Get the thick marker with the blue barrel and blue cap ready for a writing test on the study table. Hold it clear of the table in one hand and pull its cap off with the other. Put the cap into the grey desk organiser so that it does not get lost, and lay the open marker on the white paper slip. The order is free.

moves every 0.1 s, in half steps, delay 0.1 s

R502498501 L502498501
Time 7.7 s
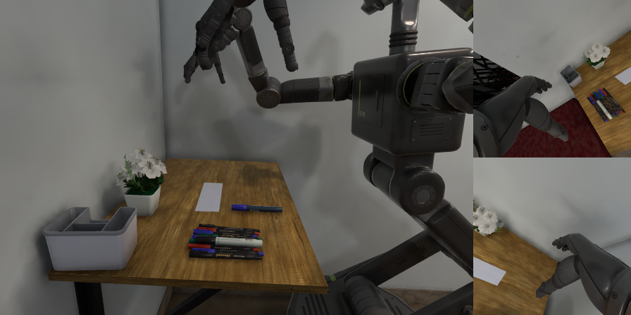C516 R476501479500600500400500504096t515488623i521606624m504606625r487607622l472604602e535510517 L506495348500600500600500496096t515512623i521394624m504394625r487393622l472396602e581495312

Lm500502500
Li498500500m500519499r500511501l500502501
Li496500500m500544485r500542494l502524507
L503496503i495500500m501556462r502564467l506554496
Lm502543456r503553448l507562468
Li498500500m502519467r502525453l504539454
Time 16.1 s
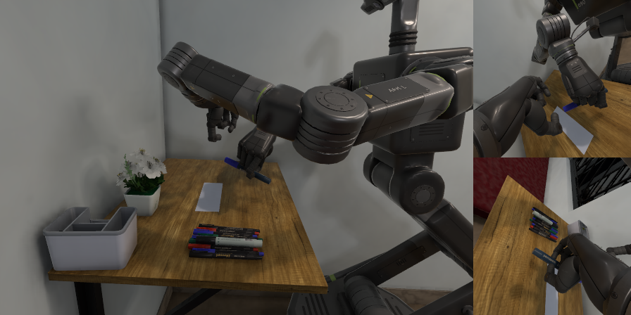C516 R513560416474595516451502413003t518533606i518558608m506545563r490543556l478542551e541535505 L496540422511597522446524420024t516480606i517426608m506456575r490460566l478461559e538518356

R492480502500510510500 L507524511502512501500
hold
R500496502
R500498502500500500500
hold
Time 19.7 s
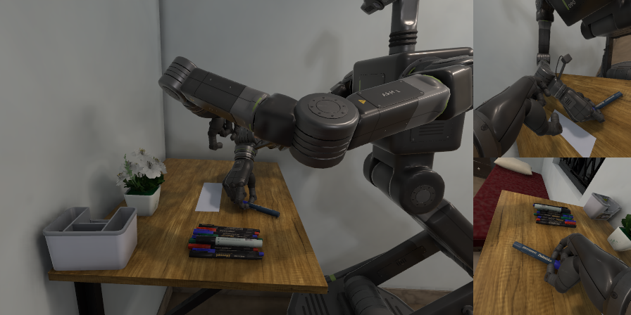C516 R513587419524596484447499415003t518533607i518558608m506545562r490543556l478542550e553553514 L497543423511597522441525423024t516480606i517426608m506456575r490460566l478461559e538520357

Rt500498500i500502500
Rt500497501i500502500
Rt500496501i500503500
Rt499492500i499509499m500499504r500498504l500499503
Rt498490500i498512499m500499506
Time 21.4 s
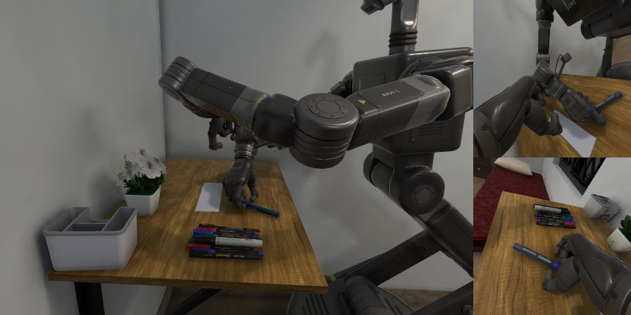C516 R514585419523596485447500415022t516521606i517573607m506544574r490540566l479539560e552551515 L497543423511597522441525423024t516480606i517426608m506456575r490460566l478461559e537520357

R518468491515500509500
R526470487520500514500
R531478484523500517500
R535484483525500519500
R532490486522500515500
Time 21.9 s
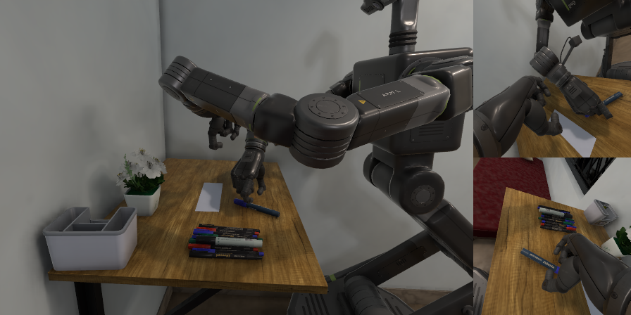C516 R519579416512599502446508416022t516521606i517573607m506544574r490540566l479539560e548547510 L497543423511597522441525423024t516480606i517426608m506456575r490460566l478461559e537520357

R524492488517502512500
R515496494
R508498498503500503500
hold
hold
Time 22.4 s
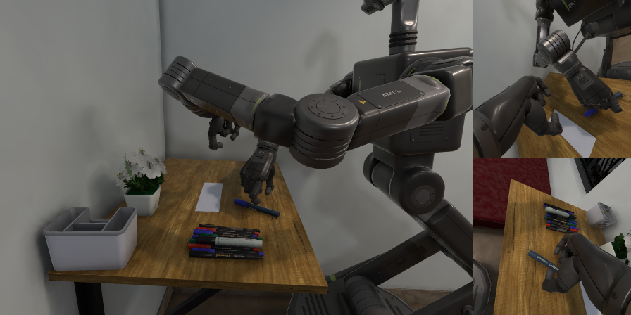C516 R522578415506599510445512417022t516521606i517573607m506544574r490540566l479539560e546545506 L497543423511597522441525423024t516480606i517426608m506456575r490460566l478461559e537520357

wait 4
R502498501
hold
hold
R502514500t501505500i501495500
R502530500
R502538500
R502532501500498500500t500502500i500496500
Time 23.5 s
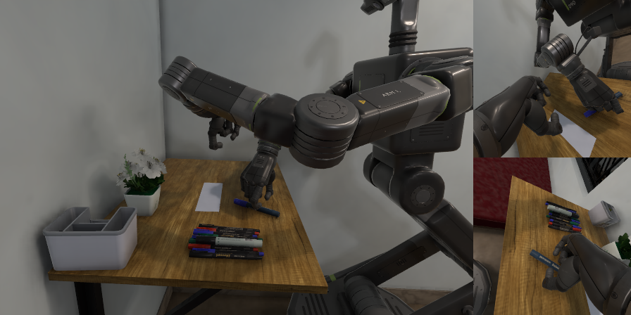C516 R522584414507599510445512417015t517525606i518568607m506544574r490540566l479539560e548547506 L497543423511597522441525423024t516480606i517426608m506456575r490460566l478461559e537520357

R502524501t500501500i500496500
R502518501500500500500t500502500i500496500
R500510502t500503500i500496500
Rt500504500i500496500
R502502501t500504500i500496501
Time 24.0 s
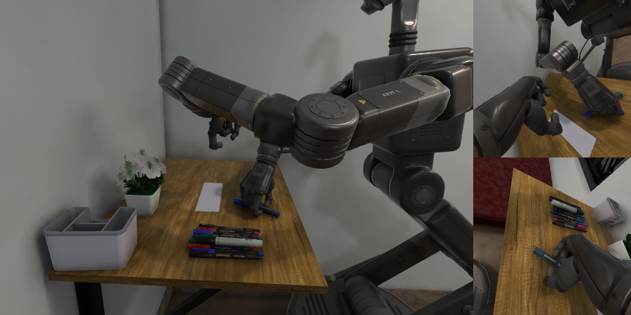C516 R522587414507599510446512417009t517529606i518563607m506544574r490540566l479539560e549549506 L497543423511597522441525423024t516480606i517426608m506456575r490460566l478461559e537520357

Rt500503500i500496501
R503502503t500503500i500496501
Ri500496501
Rt501502499i501497499m500500499r500500499l500500499
Rt501506496i501494496m500500497r500500497l500500497
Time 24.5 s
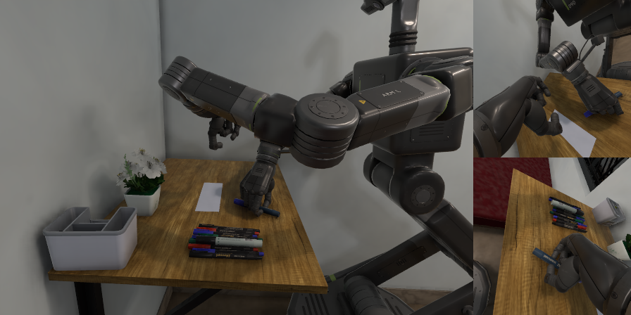C516 R522587414506599509446511417005t517532607i518559608m506544574r490540566l479539560e549549506 L497543423511597522441525423024t516480606i517426608m506456575r490460566l478461559e537520357

Rt501510494i502491494
R503492503t501509496m500500497r500500497 L500494502
R501474504t501510496i502490496m500500497r500500497l501501498 L498486500
R499450502501500504500m500500497l501501498 L496476501
R494432501503498512500m500500497r500500497l501501498 L494468499
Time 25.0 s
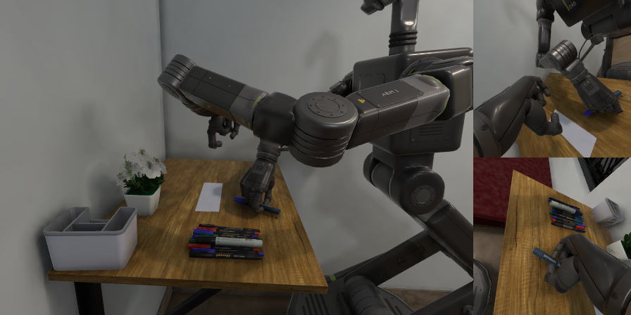C516 R522583415506599510446512417003t518533606i519558607m506544569r490540562l479540556e548547506 L496541423511597522441525423024t516480606i517426608m506456575r490460566l478461559e537519358

R490422502505498519500m500500497r500500497l500500498 L496472499
R483420504507496527500
R474424504508496533500m500500497r500501497l500500498 L504506501
R467428506509496535500 L509520504
R469440508508496531500e477456499 L509526504e506510492
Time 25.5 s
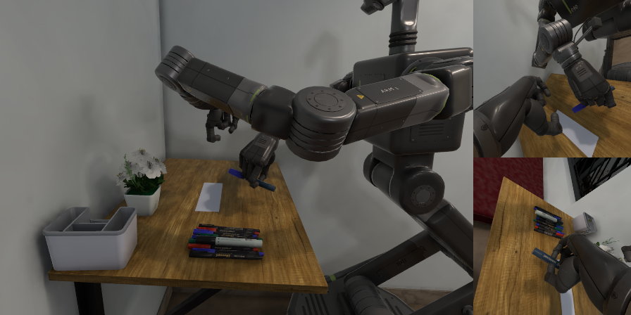C516 R516565416482597516446504416002t518533606i519558608m506544565r490541558l478541553e542537504 L496539423511597522441525423024t516480606i517426608m506456575r490460566l478461559e537518358

R475454506506498523500m500501498r500501499l500501498 L509522504
R485472506503498514500 L505510505
L505504503
R500496502499500502500r500501499
hold
